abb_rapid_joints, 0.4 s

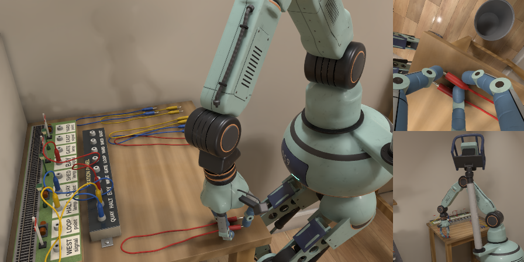R joints -32 27 108 1 45 33, 332 253 17, -19 1 -98, 98 -3 -19, 25, tips 0 -33 146, 13 7 147, -12 7 147. Torso joints 193. Base. Camera 557 744 612, -24 -80 -55, -96 29 0
MoveAbsJ [-31.8,26.8,107.7,0.7,45.3,33.2], vmax, fine, tool0;
g_MoveTo 25.1;
Set_thumb [0.0,-32.9,146.4];
Set_index [12.7,6.9,146.8];
Set_middle [-12.3,7.3,146.9];
Set_torso [193.4];
Set_base [0.0,0.0,0.0];

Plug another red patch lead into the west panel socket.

MoveAbsJ [-27.0,36.2,93.1,10.3,66.8,23.3], vmax, fine, tool0;
g_MoveTo 24.6;
Set_thumb [0.0,-33.9,146.4];
Set_index [12.2,7.2,146.4];
Set_middle [-10.9,7.0,146.4];
